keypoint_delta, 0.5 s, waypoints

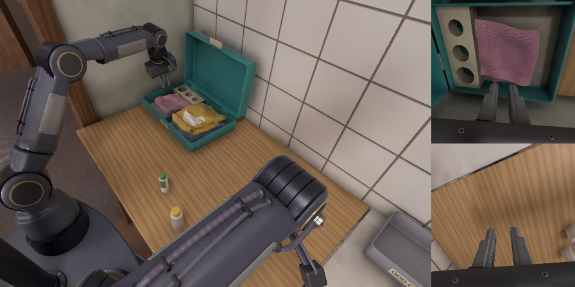R 128 459 211, 16 97 21, -90 23 -38, 20. L -192 550 898, 3 97 26, -82 17 -55, 14. Base. Camera 670, 2 71 71, 100 -3 0

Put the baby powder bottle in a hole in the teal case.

R500500500 L522458379471498522555497489 B500500500
